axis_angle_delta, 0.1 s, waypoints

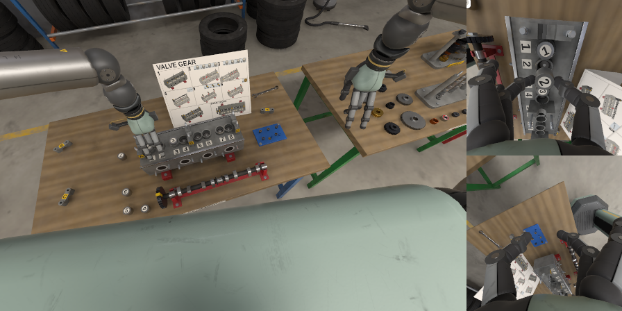R 493 -443 314, -1 0 -100, -99 17 1, 42, tips 0 -31 145, 23 103 129, 0 29 147, -23 102 129. L 522 246 189, 0 0 -100, 99 16 0, 28, tips 0 24 144, 23 -79 145, 0 -21 146, -23 -79 145. Base. Camera 119 -10 782, 44 -6 -90, -13 -99 0

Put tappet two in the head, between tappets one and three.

right position: -0.1 0.1 0.1; rotation: 0.22 -0.27 0.94 0.3; gripper: 4.3; thumb: 0.0 -0.1 0.0; index: 0.0 0.0 0.0; middle: 0.0 0.0 0.0; ring: 0.0 0.0 0.0
left position: 0.1 -0.2 -1.2; rotation: -0.53 -0.30 0.80 0.6; gripper: 1.3; thumb: 0.0 -1.0 -0.3; index: 0.0 0.0 0.0; middle: 0.0 1.5 -0.5; ring: 0.0 0.0 0.0
base: 0.0 0.0 0.0
